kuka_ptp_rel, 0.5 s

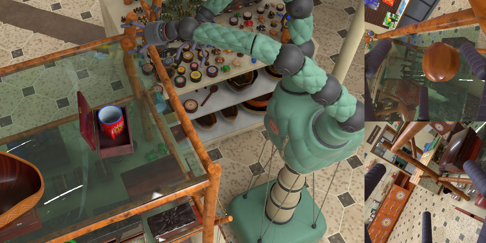R joints 41 1 18 112 76 77 56, 478 -281 1479, 62 78 -7, 72 -61 -34, 102. L joints -44 56 -5 56 149 -22 -11, 688 -353 1611, 70 -57 -42, -71 -54 -45, 94. Torso joints 535. Camera 977 838 2811, -22 -53 -82, -92 39 0

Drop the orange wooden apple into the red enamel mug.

R: PTP_REL {A1 0.00, A2 -0.10, A3 0.02, A4 0.10, A5 0.01, A6 -0.02, A7 -0.04}
R: GRIP(102.0)
L: PTP_REL {A1 0.33, A2 3.29, A3 -0.90, A4 -3.92, A5 2.69, A6 -1.09, A7 -2.62}
L: GRIP(53.6)
